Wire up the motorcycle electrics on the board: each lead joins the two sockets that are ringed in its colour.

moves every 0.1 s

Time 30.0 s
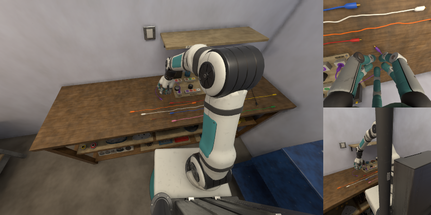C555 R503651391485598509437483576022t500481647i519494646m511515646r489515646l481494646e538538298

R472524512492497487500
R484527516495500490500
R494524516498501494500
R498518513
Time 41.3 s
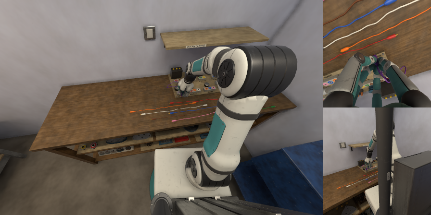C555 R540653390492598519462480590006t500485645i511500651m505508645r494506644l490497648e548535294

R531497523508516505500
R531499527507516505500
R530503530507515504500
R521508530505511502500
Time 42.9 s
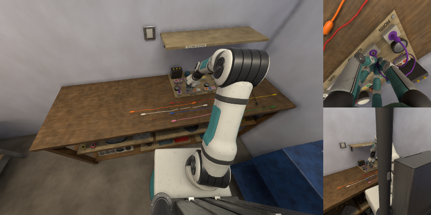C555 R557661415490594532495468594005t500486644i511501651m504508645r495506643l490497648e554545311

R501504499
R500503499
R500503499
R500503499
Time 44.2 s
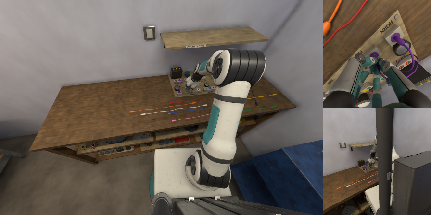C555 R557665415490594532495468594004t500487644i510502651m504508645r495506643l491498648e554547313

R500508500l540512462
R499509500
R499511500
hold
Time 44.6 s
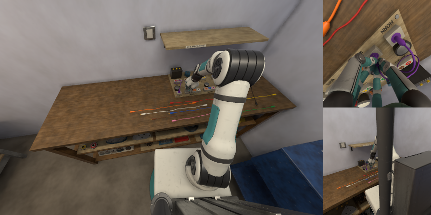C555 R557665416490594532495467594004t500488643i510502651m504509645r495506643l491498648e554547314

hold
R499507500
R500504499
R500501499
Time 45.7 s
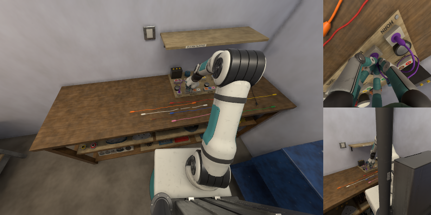C555 R557665415490594532495468595004t500487643i510502651m504509645r495506643l491497648e554546313

Rt500498501i499496493m503501498r498504500l499499495
Rt500494503i508494496m508507501r494510503l491497499
Rt500493503i508493496m507507502
R500499498501500500500t500494503i507493497
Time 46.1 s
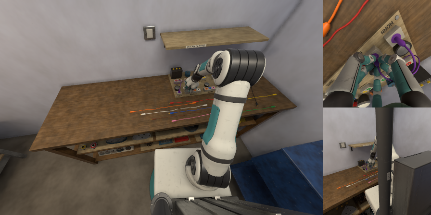C555 R557666415490594532495468595020t500481646i517496646m510514646r490514645l484495646e554547313

R501495494505500500500t500497501i504496500
R501491489509500501500t500500501i501499501r499501501
R502487484511500501500t500501499
R502484483509500501500
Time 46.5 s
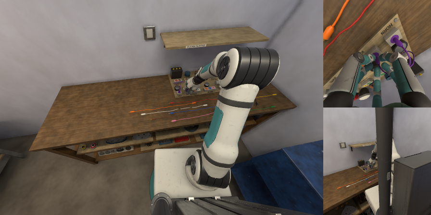C555 R558661410489589543495456590023t500480647i519494647m511516646r488516647l482494647e554542306

R502478483505500500500
R503472483
R508467479498501500500
R516468474496503500500
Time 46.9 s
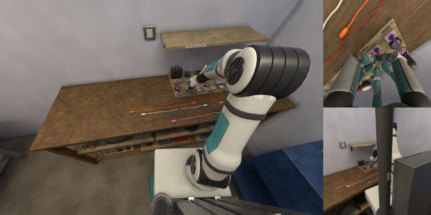C555 R559651404490589545496454589023t500480646i519494647m511516646r488516647l482494647e553536294

R530478477494505500500
R543490482493506500500
R551498487492506500500
R552501488492507500500
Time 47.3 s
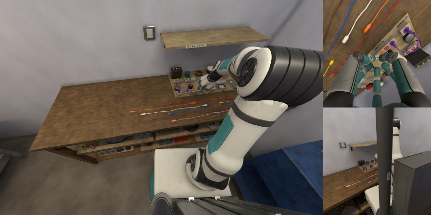C555 R578645395493593536504464593023t500480646i519494647m511516646r488516647l482494647e556534289

R551502488492507500500
R551502489491507499500
R551502489491508499500
R551502489491508499500
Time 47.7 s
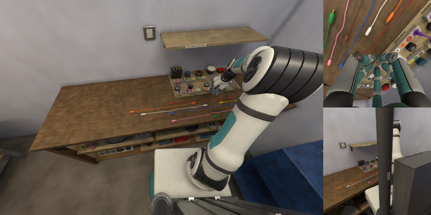C555 R600647390497597524515477596023t500480646i519494647m511516646r488516647l482494647e563537294

R551501489491508499500
R551501489491508499500
R550502488492507499500
R550502489493506499500
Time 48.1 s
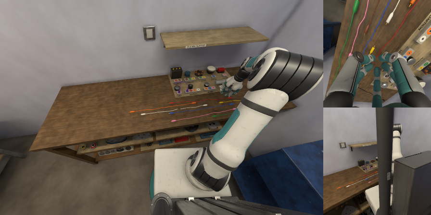C555 R622648386499599512525489596023t500480646i519494647m511516647r488516647l482494647e572542299

R549502489493506499500
R547501489494505500500
R541501490496504500500
R534501492497503499500
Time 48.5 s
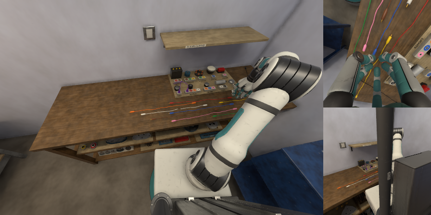C555 R642649382500600504532496595023t500480646i519494647m511516647r488516647l482494647e582549304

R526500493498502499500
R521500495
R511500497
R503499498
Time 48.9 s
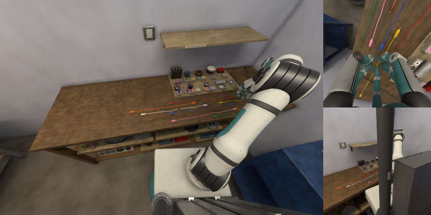C555 R649649380500600503533497594023t500480646i519494647m511516647r488516647l482494647e586552305

hold
hold
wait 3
R498499500
hold
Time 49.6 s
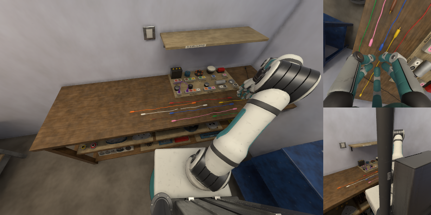C555 R649649380501600503533497594023t500480646i519494647m511516647r488516647l482494647e586552305

hold
hold
B500497500
B502487501
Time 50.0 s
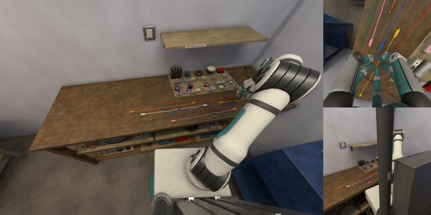C555 R649649380501600503533497594023t500480646i519494647m511516647r488516647l482494647e586552305

B504472501
B506459502
R504501499 B508449502
B509442502
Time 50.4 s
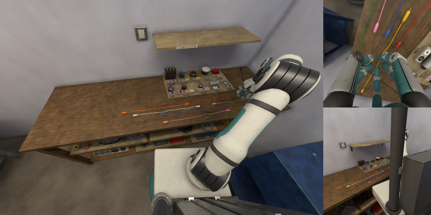C555 R649649380501600503533497594023t500480646i519494647m511516647r488516647l482494647e583552305

B509440503
B508443503
B507449502
B506458501
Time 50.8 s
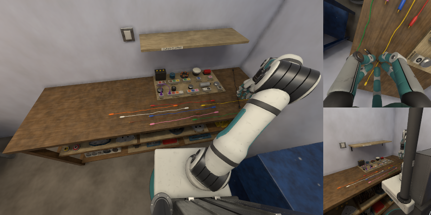C555 R648649380500600503533497594023t500480646i519494647m511516647r488516647l482494647e583552305

B505469501
B503483501
hold
hold
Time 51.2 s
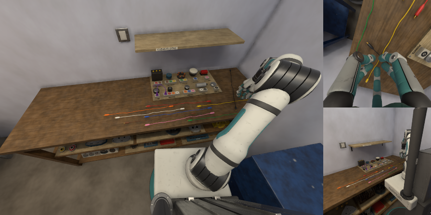C555 R648649380501600503533497595023t500480646i519494647m511516647r488516647l482494647e585552305

hold
hold
hold
hold
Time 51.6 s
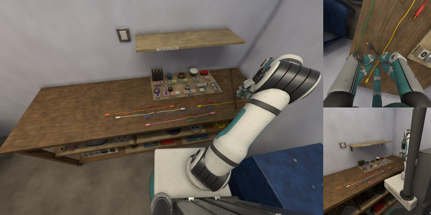C555 R649649380500600503533497594023t500480646i519494647m511516647r488516647l482494647e586552305

hold
hold
R502509497
R504519495500501500500
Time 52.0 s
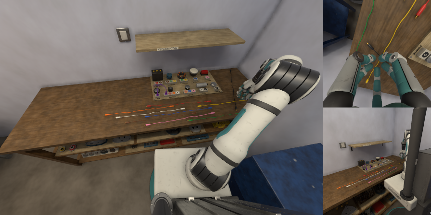C555 R650652380501600503533497594023t500480646i519494647m511516647r488516647l482494647e587552306

R505524494
R505523494500501500500
R505520495
R504516496500501499500
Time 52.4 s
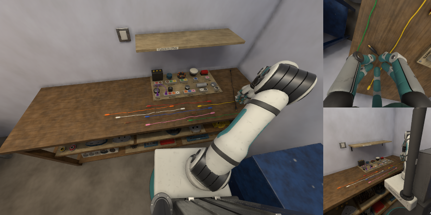C555 R652662378500600502534498594023t500480646i519494647m511516647r488516647l482494647e589556307

R502509497
hold
hold
hold
Rt500486500i503499500m502502500r498502500l497499500
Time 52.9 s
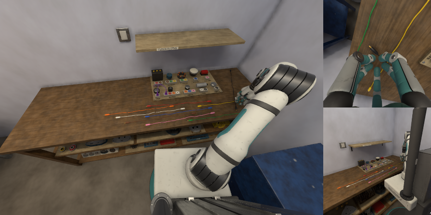C555 R652663378501600502535497594023t500480646i519494647m511516647r488516647l482494647e590556308

hold
Rt500485500
hold
Rm500501500
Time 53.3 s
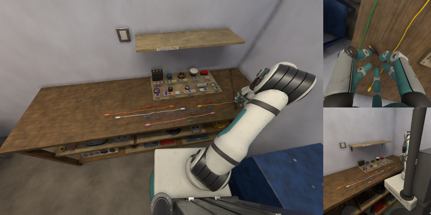C555 R652663378501600502535497594037t500464646i521493647m513517646r487518647l479493647e590556308

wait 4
Ri496501500l504501500
hold
hold
Ri498501500
hold
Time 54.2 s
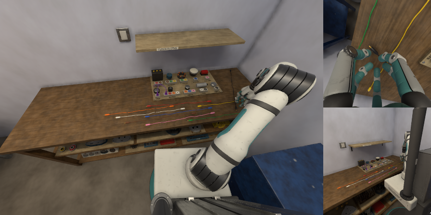C555 R652663378501600502535497594038t500463646i518494647m513518646r487518647l482494647e590556308

hold
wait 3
R500505499500498500500
R501511498500496500500
R501516498500495500500
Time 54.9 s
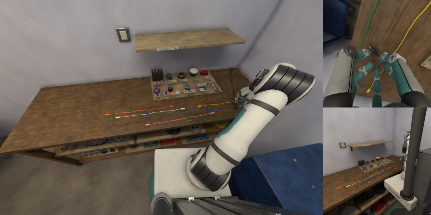C555 R653666377501600502532498595038t500463646i517494647m513518646r487518647l483494647e591557308

R501517498500495500500
R500515498
R500513499501499500500
R499510499501499500500
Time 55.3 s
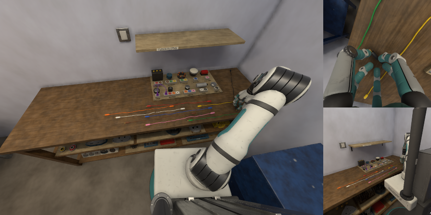C555 R653673377501600503527497596038t500463646i517494647m513518646r487518647l483494647e593560310

R499508499
R499506499
R500505500
R499504499
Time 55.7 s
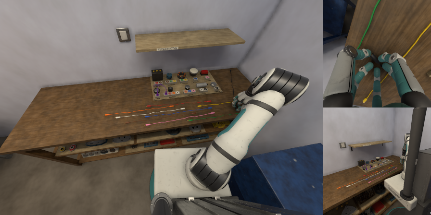C555 R653676377500600503527497596038t500463646i517494647m513518646r487518647l483494647e593561310

R499502499
R499501499t500501501
Rt500502501
Rt500503501
Rt500502500
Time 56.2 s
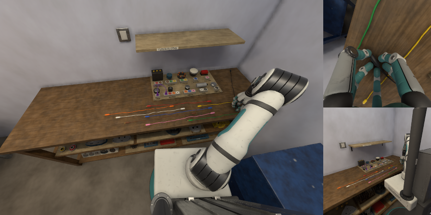C555 R653677377500600503527497596037t500464647i517494647m513518646r487518647l483494647e594562311

Rt500502499i496501500m498497500r503497500l504501500
Rt500500498
Rt500498498m498497500
Rt500496499i497501500m498497500r502497500l504501500
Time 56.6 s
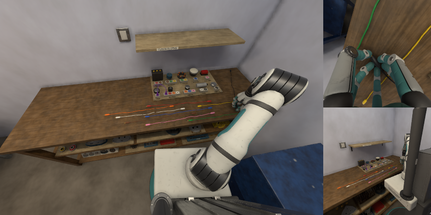C555 R653677377500600503527497596033t500465645i514495647m511516647r489515647l486495647e594562311

Rt500495500i497501500m498497500r502497500
Rt500497501i497501500m498497500r502497500l503501500
Rt500500502i497501500m498497500l503501500
Ri497501500
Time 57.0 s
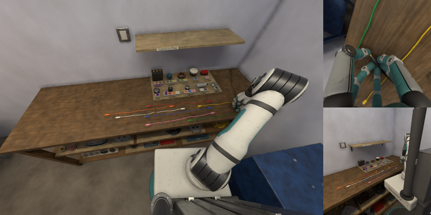C555 R653677377500600503527497596031t500461646i513496648m509513647r491513647l487496648e594562311

Rt500502501l503501500
Ri497502500
Rt500502499m498498499r502498499
Rt500503499i496502499m498497498r503497499l504502499
Rt500502499i494502497m497496497r503496498l505502498
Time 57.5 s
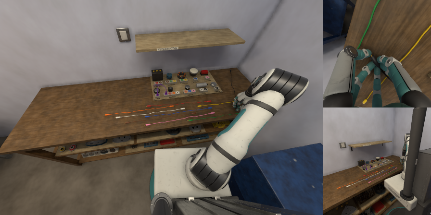C555 R653677377500600503527497596028t500464646i512496649m509512647r491512647l488496649e594562311

hold
hold
R500497499t500499501m499500500r501500499l505502497
R500494499t500498501i492502496l507502496
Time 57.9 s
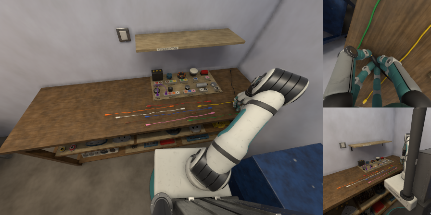C555 R653677377500600503527497596027t500464646i512496649m509511646r491511647l488496649e594562311

R500490499m499500501l508502496
R499487499r502499499
R499486499
R499486500m498498499r503498499l509500496
